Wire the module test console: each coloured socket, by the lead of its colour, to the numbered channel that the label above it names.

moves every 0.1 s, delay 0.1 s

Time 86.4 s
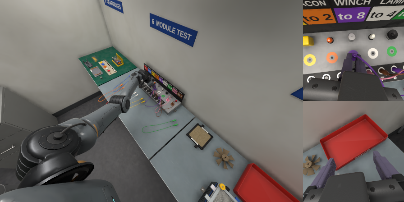C555 R630646194572567519526500403094e516656164 L511684420545587520540500408011e459619327 E550555

L500506500
L500505500
L499505500
L499507499
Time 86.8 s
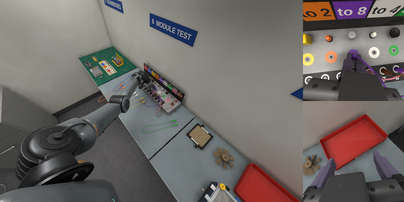C555 R630646194572567519526500403094e516656164 L511686420545587519540500408011e459618328 E550555

L498508498
L498510498
L498511497
L497511497
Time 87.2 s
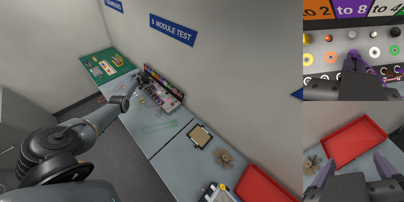C555 R630646194572567519526500403094e515656164 L511687419546587520540500408011e458619327 E550555

L496512496
L496514496
L499501499499499501500
L499501498499499502500
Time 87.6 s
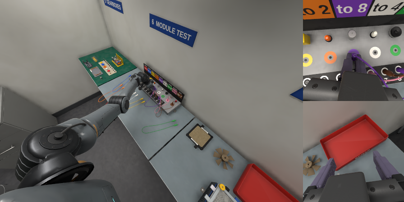C555 R630646194572567519526500403094e515656164 L511687419547586520539500408011e458619327 E550555

hold
hold
L498501499
hold
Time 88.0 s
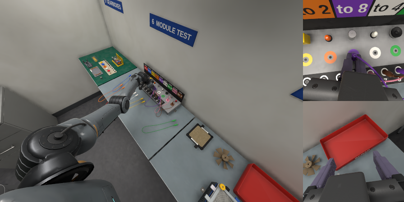C555 R630646194572567519526500403094e516656164 L511687419546587520540500408011e458619327 E550555

L499500499499500501500
L500499500
L500498501
hold
